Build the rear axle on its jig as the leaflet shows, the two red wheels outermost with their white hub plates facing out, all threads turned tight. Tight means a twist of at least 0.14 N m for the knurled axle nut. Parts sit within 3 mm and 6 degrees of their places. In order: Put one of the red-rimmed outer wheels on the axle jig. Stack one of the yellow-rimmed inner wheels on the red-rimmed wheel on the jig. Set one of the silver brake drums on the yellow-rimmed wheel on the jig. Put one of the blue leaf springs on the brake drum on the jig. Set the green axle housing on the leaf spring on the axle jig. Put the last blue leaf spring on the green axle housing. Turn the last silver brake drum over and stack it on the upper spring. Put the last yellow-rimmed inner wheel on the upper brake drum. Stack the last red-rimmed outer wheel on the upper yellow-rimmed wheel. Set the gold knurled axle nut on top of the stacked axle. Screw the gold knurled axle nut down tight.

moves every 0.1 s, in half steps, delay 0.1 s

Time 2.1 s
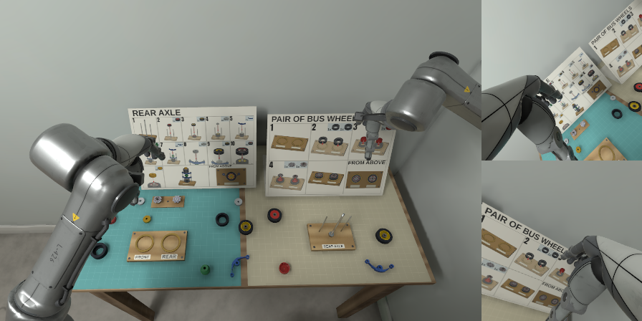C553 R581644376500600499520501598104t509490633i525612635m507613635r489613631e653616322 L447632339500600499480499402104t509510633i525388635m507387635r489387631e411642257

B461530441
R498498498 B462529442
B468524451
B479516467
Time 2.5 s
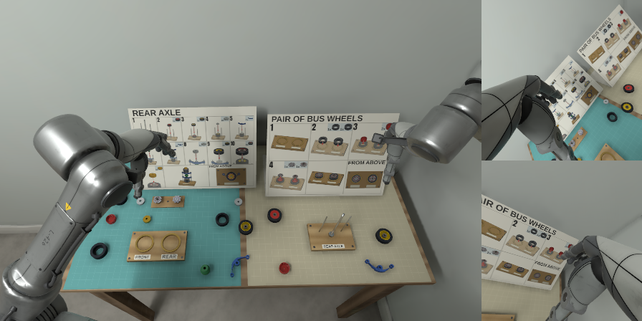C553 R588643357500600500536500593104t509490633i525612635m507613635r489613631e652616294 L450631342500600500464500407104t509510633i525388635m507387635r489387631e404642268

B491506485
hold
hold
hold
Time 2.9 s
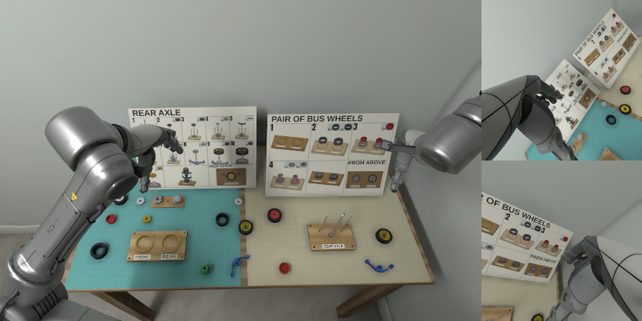C553 R592644354500600500540500592104t509490633i525612635m507613635r489613631e652616283 L453631345500600500460499408104t509510633i525388635m507387635r489387631e402641273

hold
hold
hold
hold
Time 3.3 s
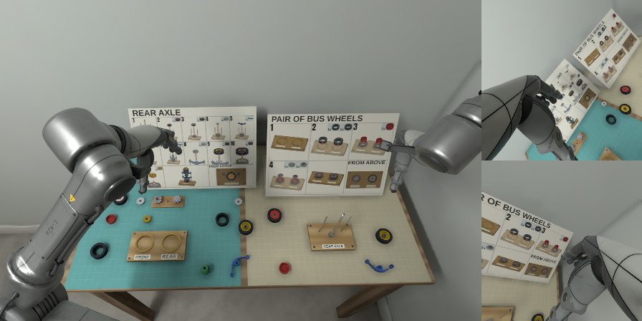C553 R591643353500600500540500592104t509490633i525612635m507613635r489613631e652616283 L452631344500600500460500408104t509510633i525388635m507387635r489387631e402642273

hold
hold
hold
R501496496 L501494496
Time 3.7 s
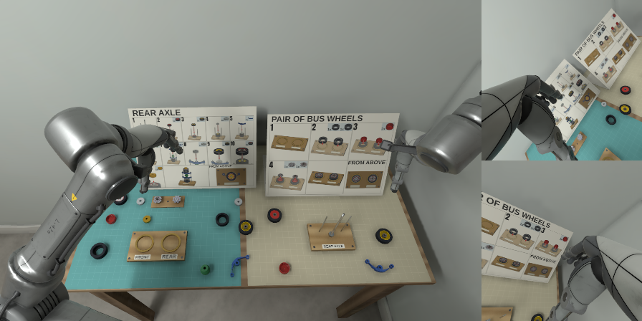C553 R591643353500600500540500592104t509490633i525612635m507613635r489613631e652616283 L453631344500600500460500408104t509510633i525388635m507387635r489387631e402641273

R503488496e498492502 L503488496e500488500
R503476496e498480502 L503476496e500478500
R501466496e497468504 L501466496e500466500
R501458496e497460504 L501458496e500458500
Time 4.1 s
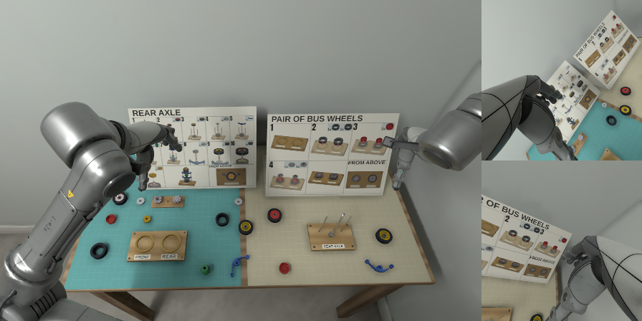C553 R592640353500600500540500592104t509490633i525612635m507613635r489613631e652614283 L453628344500600500460500408104t509510633i525388635m507387635r489387631e402639273

R500450498e496454501 L501450496e502452502
R500446498e494454501 L503444496e503452507
R503450496e496458501 L502448498e503454507
R503456496e498460502 L500454498e502456502
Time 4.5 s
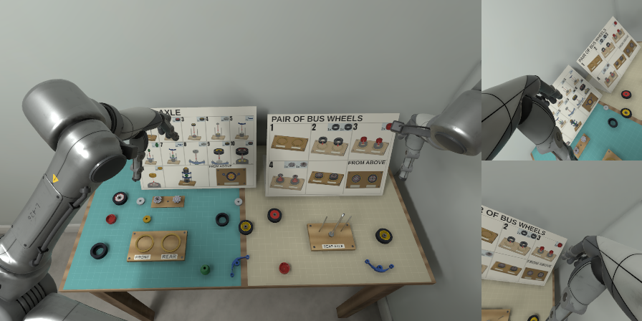C553 R591630353500600500540500592104t509490633i525612635m507613635r489613631e651604283 L453617344500600500460500408104t509510633i525388635m507387635r489387631e402630274

R503460496e498462502 L501460496e500460500
R501462496e497464504 L501462496e500462500
R501460496e497462504 L501460496e500460500
R501456496e497458504 L503454496e500456500
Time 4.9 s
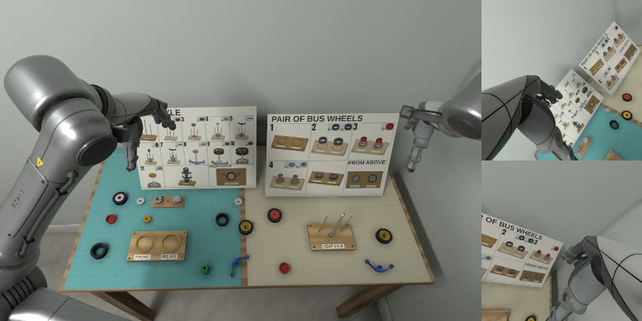C553 R591621353500600500540500592104t509490633i525612635m507613635r489613631e651595283 L453609344500600500460500408104t509510633i525388635m507387635r489387631e402621274

R503452496e498456502 L503452496e500452500
R503452496e496456501 L503452496e502454502
R501460496e497462504 L501460496e500460500
R500458498e497460504 L501456496e500458500
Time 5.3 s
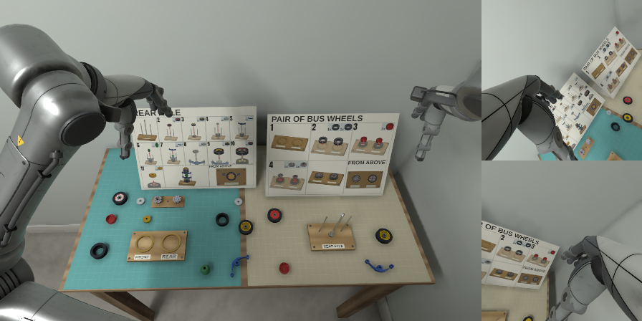C553 R591612353500600500540500592104t509490633i525612635m507613635r489613631e651586283 L453600344500600500460500408104t509510633i525388635m507387635r489387631e402612274

R500456498e497458504 L500454498e500454500
R501452496e498456502 L503452496e502452502
R503454494e498458502 L503456496e500456500
R503456496e498458502 L503456496e500456500
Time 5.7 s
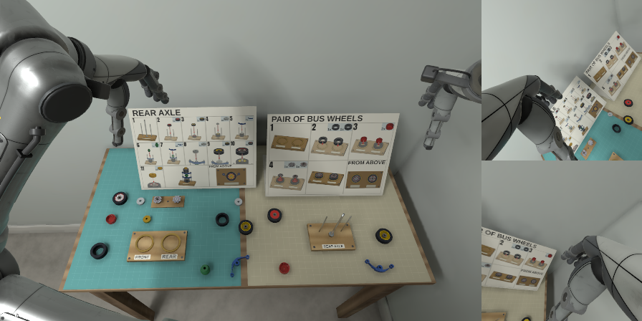C553 R591603353500600500540500592104t509490633i525612635m507613635r489613631e651577283 L453591345500600500460500408104t509510633i525388635m507387635r489387631e402603274

R501456496e497458504 L501454496e500456500
R501454496e497458504 L501452496e500454500
R501456496e497458504 L501456496e500456500
R503462496e499460504 L503462496e498458498
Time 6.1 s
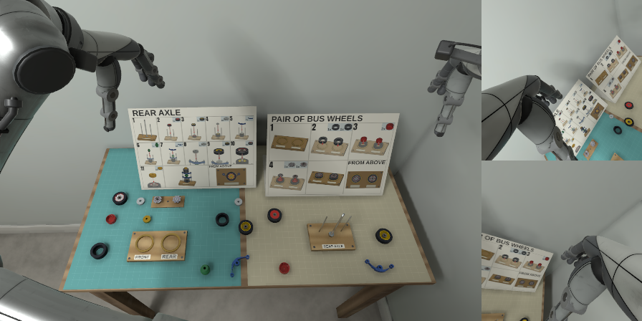C553 R591593353500600500540500592104t509490633i525612635m507613635r489613631e651568283 L453581345500600500460500408104t509510633i525388635m507387635r489387631e402593274

R503472496e499470504 L503470496e499466496
R503482496e497482504 L501482496e498480498
R501492496 L501492496
hold
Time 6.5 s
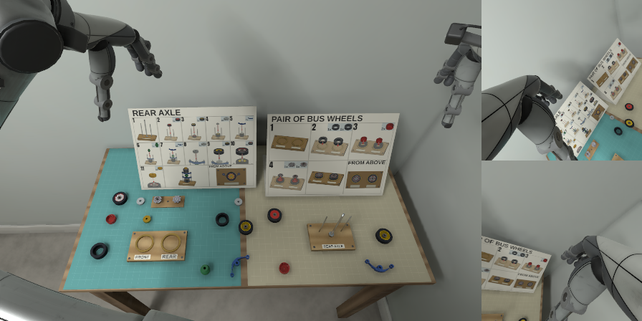C553 R592589353500600500540500592104t509490633i525612635m507613635r489613631e652561283 L453577345500600500460500408104t509510633i525388635m507387635r489387631e402587273

L503496496
hold
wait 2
L500498498
L500500500e502506510
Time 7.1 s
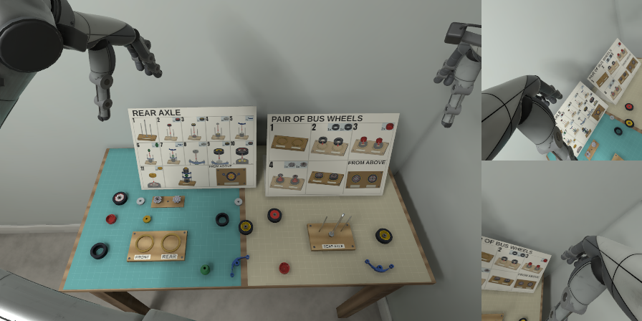C553 R591589353500600500540500592104t509490633i525612635m507613635r489613631e652561283 L453576345500600500460500408104t509510633i525388635m507387635r489387631e402587273

L500500500e502506510
Le501504506
hold
hold
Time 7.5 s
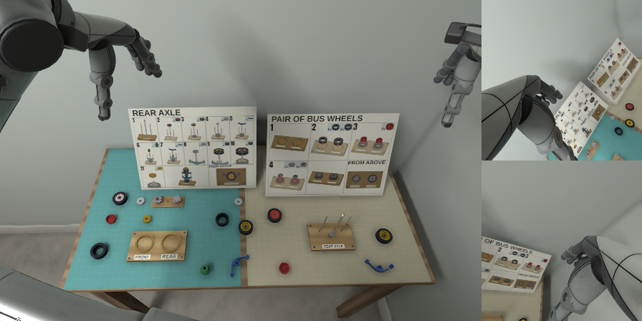C553 R591588353500600500540500592104t509490633i525612635m507613635r489613631e652561283 L453577345500600500460500408104t509510633i525388635m507387635r489387631e402588274

hold
hold
hold
L503496494
hold
